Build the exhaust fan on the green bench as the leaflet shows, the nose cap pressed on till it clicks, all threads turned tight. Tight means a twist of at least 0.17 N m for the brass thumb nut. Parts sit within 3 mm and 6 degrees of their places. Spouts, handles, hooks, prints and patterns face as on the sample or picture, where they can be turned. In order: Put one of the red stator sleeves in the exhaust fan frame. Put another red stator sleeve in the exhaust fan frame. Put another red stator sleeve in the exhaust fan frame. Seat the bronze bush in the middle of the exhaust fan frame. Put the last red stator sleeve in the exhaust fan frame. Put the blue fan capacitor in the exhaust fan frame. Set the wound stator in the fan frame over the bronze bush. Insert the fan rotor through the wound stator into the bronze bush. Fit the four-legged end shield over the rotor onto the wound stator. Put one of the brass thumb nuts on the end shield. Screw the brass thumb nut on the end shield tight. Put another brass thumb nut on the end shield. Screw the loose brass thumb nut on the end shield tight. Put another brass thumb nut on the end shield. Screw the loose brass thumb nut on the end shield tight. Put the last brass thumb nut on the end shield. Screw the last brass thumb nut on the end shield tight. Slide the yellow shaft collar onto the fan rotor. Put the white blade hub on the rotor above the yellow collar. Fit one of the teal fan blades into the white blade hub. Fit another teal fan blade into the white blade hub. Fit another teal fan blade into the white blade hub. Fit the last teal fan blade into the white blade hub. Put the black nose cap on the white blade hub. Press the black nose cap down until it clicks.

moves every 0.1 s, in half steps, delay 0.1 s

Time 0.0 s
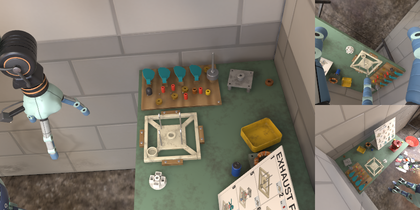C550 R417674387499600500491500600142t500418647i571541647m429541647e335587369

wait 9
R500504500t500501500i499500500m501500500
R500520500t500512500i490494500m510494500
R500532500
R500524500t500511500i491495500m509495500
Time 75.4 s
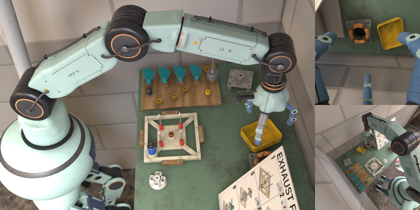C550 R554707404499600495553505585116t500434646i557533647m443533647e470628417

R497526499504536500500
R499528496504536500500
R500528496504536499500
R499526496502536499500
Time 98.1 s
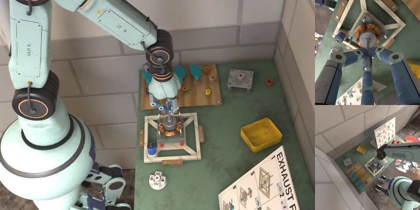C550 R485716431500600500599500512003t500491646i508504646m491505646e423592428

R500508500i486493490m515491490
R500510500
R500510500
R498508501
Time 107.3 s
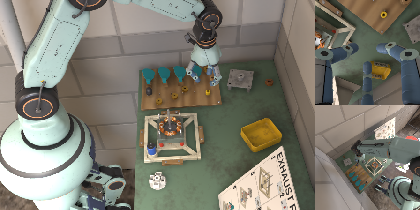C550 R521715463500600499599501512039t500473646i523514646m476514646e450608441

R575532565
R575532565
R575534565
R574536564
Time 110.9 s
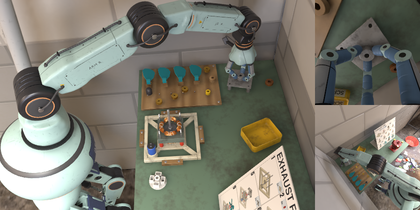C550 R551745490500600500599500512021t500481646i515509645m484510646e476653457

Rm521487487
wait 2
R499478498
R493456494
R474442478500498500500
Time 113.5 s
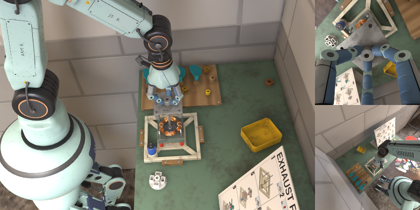C550 R485706431501600500593499537020t500481646i515509645m485509645e416590428

hold
hold
hold
R500500500501500502500t500525485i474482480m528481479
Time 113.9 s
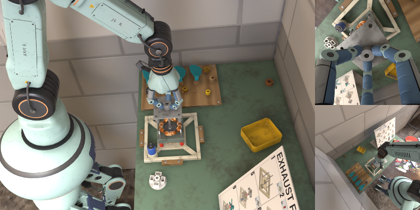C550 R485708430501600499593500537020t500481646i515509645m485509645e417590428

R501504502
R501508502499498503500
R501510502499498503500
R500510500501498502500
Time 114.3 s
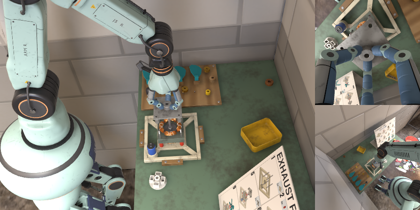C550 R485710431499600499592502538020t500481646i515509645m485509645e419590428

R500508500
R500508500
R500510500
R500510500
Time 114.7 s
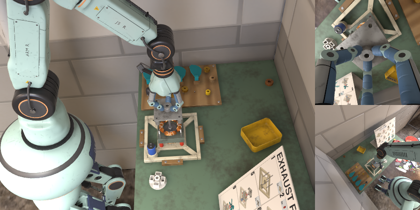C550 R485712431498600500592502539020t500481646i515509645m485509645e421591428

R500508500
R500508500
R500510500
R500510500
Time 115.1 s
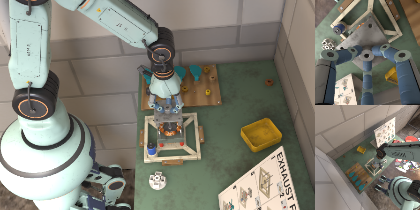C550 R485714431498600500592502539020t500481646i515509645m485509645e423592428

R500510500i474481480m527480479
R500508500
R500508500
R500510500
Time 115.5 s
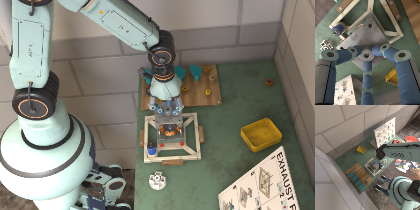C550 R485716431498600500592502539020t500481646i515508645m485509645e424592428

R500510500
R500508500
R500508500
R500508500
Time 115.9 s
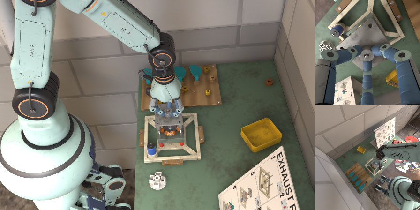C550 R485718431498600500592502539020t500481646i515508645m485509645e426593428

R500510500
R500510500
R500508500
R500508500
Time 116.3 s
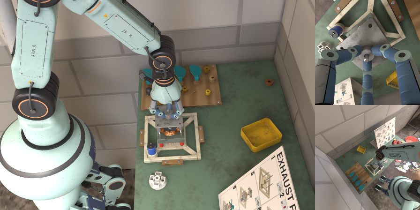C550 R485721431498600500592502539020t500481646i515508645m485509645e427593428

R500508500
R500506500i475481481
hold
hold
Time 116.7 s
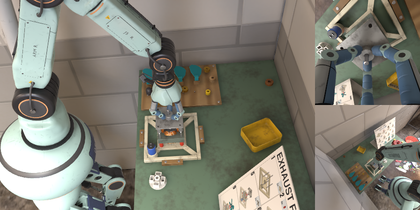C550 R485722431498600500592502539020t500481646i515508645m485509645e428594428

hold
R500518500
R500534500
R500538500
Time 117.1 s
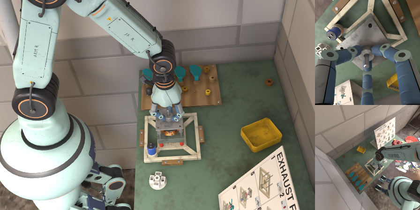C550 R485726431498600500592502539020t500481646i515508645m485509645e431595429

R500532500
R500518500
hold
hold
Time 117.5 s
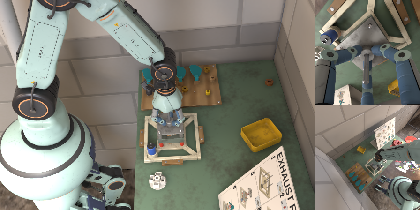C550 R485730431498600500592502539020t500481646i515508645m485509645e435597429

Rt500520490i480486487m521485486
R500498500t500507497i493495496m507494496
R500496500t500499500i501500500m499500500
Rt500497500i503501500m497501500
Rt500495500i504502500m496502500
R500498500t500495500i506504500m495503500
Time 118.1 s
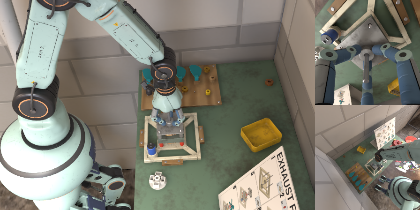C550 R485730431498600500592502539026t500478646i517509646m482510646e434597429

Rt500496500
Ri503503501
R500496500t500501500i500501500m501500500
R500480500t500505498i494497498m506497498
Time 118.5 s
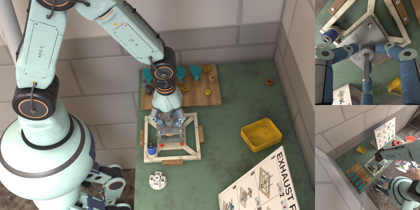C550 R485730431498600500592502539036t500474646i522513646m478513646e434596429

R500458500t500500501i500500501m500500501
R498432501t500505498i493496497m507496497
R498416505t500498501i502501501m497502501
R489422528i502501501
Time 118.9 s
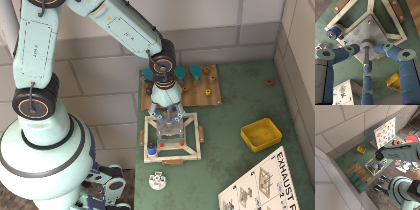C550 R485718431499600500592501539027t500477646i518511645m482510645e423592428

R482444554
R480484574500498500500m498501501
R477522584
R477552580502498499500
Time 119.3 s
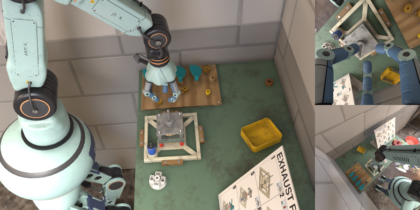C550 R481710444499600499592501540034t500475646i521512647m479513646e418590430

R479568573502498499500
R479574568502496499500
R482576565
R482578559502498499500
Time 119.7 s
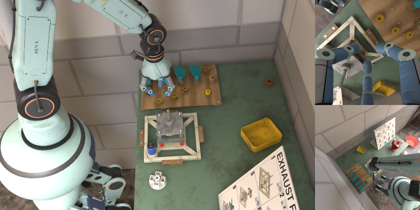C550 R476724459500600499591501542034t500475646i521513647m478513647e428595438

R485574549
R491562531
R495546515
R497524503
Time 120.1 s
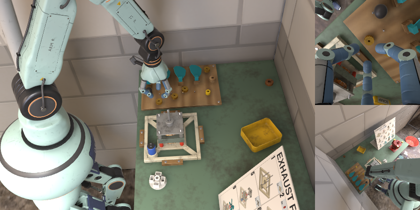C550 R474739468500600499591501542034t500475646i521513647m479513646e438601446

hold
R500500500
hold
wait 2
R502518499502492499500
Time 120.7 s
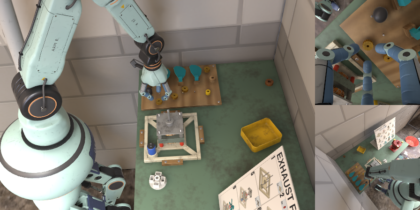C550 R473741469500600499591500542034t500475646i521513647m479513646e438602446

R503536501502488499500
R503542501500492500500
R503534501
R500520500
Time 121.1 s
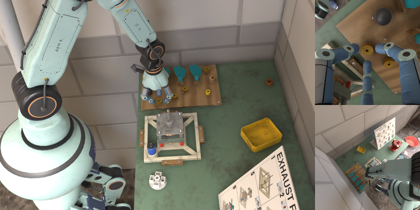C550 R474748469500600500588500547034t500475646i521513647m479513647e444606449

hold
hold
hold
Rt500504500i496497500m504498500
hold
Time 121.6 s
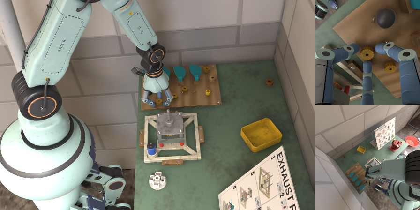C550 R474750469500600500588500547034t500475646i521512647m479512647e445607450

Rt500505500i495497500m504497500
Rt500504500i495497500m504497500
Rt500504500i495498500m504497500
Rt500505500i495497500m504498500
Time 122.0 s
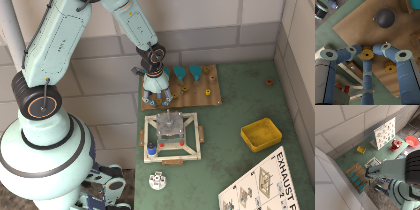C550 R474750469500600500588500547023t500480647i516509647m483509647e445607449

Rt500501500i498499499m501500500
Rt500504498i493496496m506497497
Rt500508496i488493493m512493494
Rt500511495i486491492m515492492
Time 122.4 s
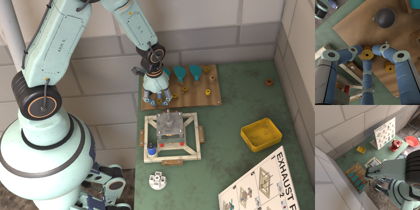C550 R474750469500600500588500547020t500481647i515509647m484509647e445607449

Rm514492492
Rm513493493
Rt500511495m512493493
hold
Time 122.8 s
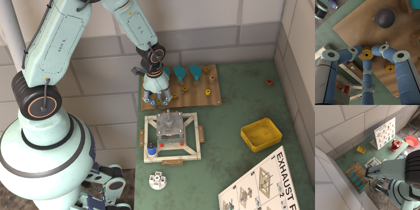C550 R474750469500600500588500547019t500481647i514508646m486508646e445607450

hold
R499480498
R502456495500498500500
R507436480500494500500
R514422464500492500500
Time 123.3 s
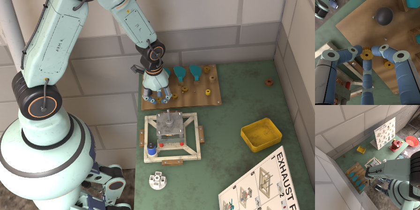C550 R474743468500600500588500548019t500482646i514508646m486508646e439602445

R519414454500488500500
R521414449500486500500
R522416446498484501500
R525418443498484501500i488491493
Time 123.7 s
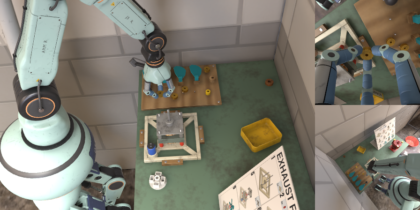C550 R478725458500600501583499556019t500482646i514508646m486508646e426593435

R527424436498482501500
R529434431498482501500
R534450422497484499500
R538470415497484499500
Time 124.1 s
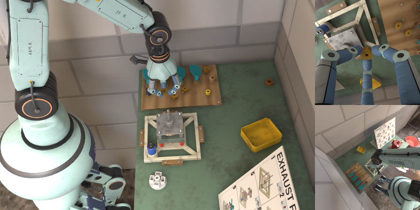C550 R484709443500600501574499567019t500481646i514508646m486508646e418590429

R540498409498484501500m511492494
R538526415498488501500
R528558440497492499500
R515578466497494499500
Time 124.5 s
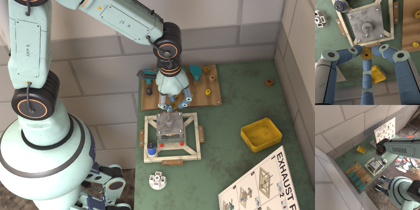C550 R492710425500600501567499574019t500481647i514508646m485508646e426593426

R506572487
R503552497
R500528500
hold
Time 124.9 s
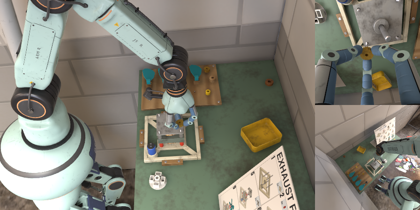C550 R494724422500600500566500575019t500481647i514508646m485508646e435597426

hold
hold
hold
R500504500t500511494i489490493
R500508500
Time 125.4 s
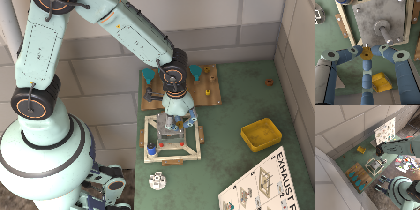C550 R494724422500600500566500575019t500481647i514508646m485508646e435597426

R501508502
R501508502
R500508500
R500508500
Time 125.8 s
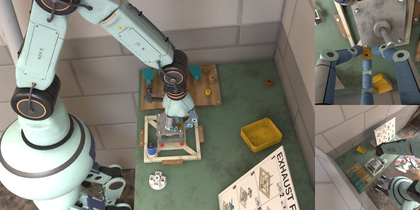C550 R494726422500600500566500575019t500481646i515507646m486508646e437598426

R500508500
R500508500
R500508500
R500508500
